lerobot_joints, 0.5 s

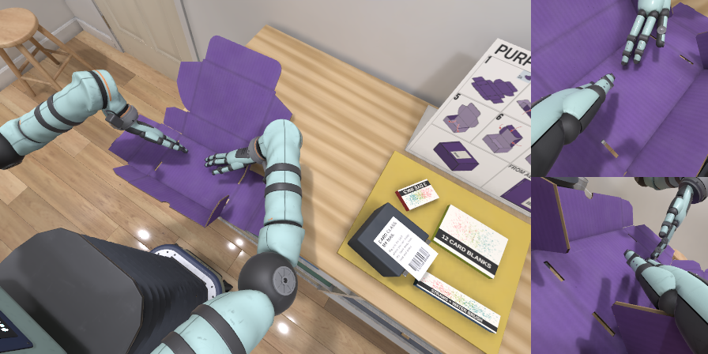R joints 63 27 -50 54 131 -102 -43, 504 -88 805, -22 -3 -98, -28 96 4, 24, tips 47 88 62, 22 120 81, 3 129 86. L joints 33 30 -23 106 101 -115 85, 403 88 851, -61 -39 -69, -79 30 54, 25, tips 46 -87 63, 23 -120 81, 4 -128 86. Torso joints 238. Base. Camera 328 -293 1440, 32 20 -93, 56 -83 1
{"right_j1.pos": 63.0, "right_j2.pos": 27.3, "right_j3.pos": -49.8, "right_j4.pos": 54.1, "right_j5.pos": 131.1, "right_j6.pos": -102.0, "right_j7.pos": -42.8, "right_grip.pos": 30, "right_thumb_x.pos": 46.7, "right_thumb_y.pos": 87.5, "right_thumb_z.pos": 62.2, "right_index_x.pos": 22.4, "right_index_y.pos": 120.4, "right_index_z.pos": 80.9, "right_middle_x.pos": 3.5, "right_middle_y.pos": 128.6, "right_middle_z.pos": 85.7, "left_j1.pos": 33.1, "left_j2.pos": 29.7, "left_j3.pos": -23.1, "left_j4.pos": 106.3, "left_j5.pos": 101.0, "left_j6.pos": -114.9, "left_j7.pos": 84.7, "left_grip.pos": 31, "left_thumb_x.pos": 46.2, "left_thumb_y.pos": -87.0, "left_thumb_z.pos": 62.7, "left_index_x.pos": 22.7, "left_index_y.pos": -120.4, "left_index_z.pos": 81.5, "left_middle_x.pos": 4.3, "left_middle_y.pos": -128.1, "left_middle_z.pos": 86.4, "t1.pos": 237.8, "forward.pos": 0.0, "left.pos": 0.0, "turn_left.pos": 0.0}

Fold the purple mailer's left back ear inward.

{"right_j1.pos": 55.8, "right_j2.pos": 31.4, "right_j3.pos": -49.0, "right_j4.pos": 68.4, "right_j5.pos": 121.9, "right_j6.pos": -87.9, "right_j7.pos": -35.0, "right_grip.pos": 30, "right_thumb_x.pos": 46.8, "right_thumb_y.pos": 87.8, "right_thumb_z.pos": 62.3, "right_index_x.pos": 22.4, "right_index_y.pos": 120.2, "right_index_z.pos": 81.9, "right_middle_x.pos": 3.4, "right_middle_y.pos": 128.9, "right_middle_z.pos": 85.5, "left_j1.pos": 34.4, "left_j2.pos": 29.7, "left_j3.pos": -24.8, "left_j4.pos": 102.8, "left_j5.pos": 104.0, "left_j6.pos": -116.2, "left_j7.pos": 86.3, "left_grip.pos": 12, "left_thumb_x.pos": 46.3, "left_thumb_y.pos": -86.9, "left_thumb_z.pos": 62.7, "left_index_x.pos": 22.6, "left_index_y.pos": -120.4, "left_index_z.pos": 81.5, "left_middle_x.pos": -14.8, "left_middle_y.pos": -113.6, "left_middle_z.pos": 95.8, "t1.pos": 236.9, "forward.pos": -0.2, "left.pos": 0.1, "turn_left.pos": 0.0}
